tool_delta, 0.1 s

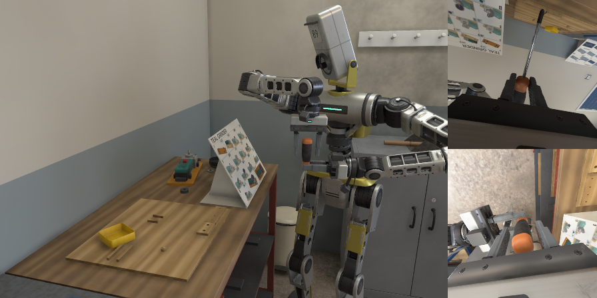R 265 323 1104, 0 100 0, -99 0 16, 55. L 266 369 1105, -99 0 16, -16 0 -99, 26. Base. Camera 584, 0 27 96, 100 1 0

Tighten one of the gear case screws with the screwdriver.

R499501513500500500500 L500500500500500500474 B500500500
